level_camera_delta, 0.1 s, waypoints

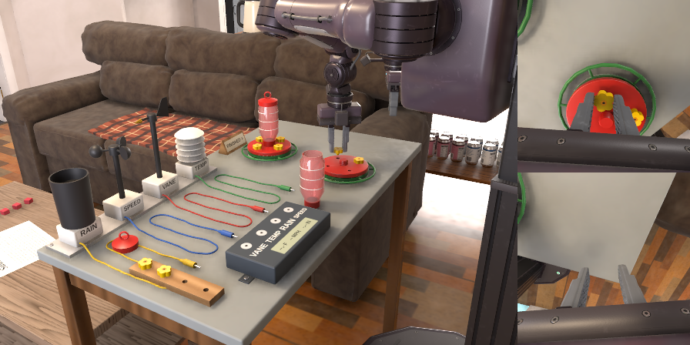R 379 456 1423, 0 100 0, 17 0 98, 38. L 198 514 1281, 0 100 0, 100 0 4, 25. Base. Camera 577, -2 41 91, 100 4 0

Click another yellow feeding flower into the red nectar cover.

R500500500500500500500 L501507500500500500475 B501500500
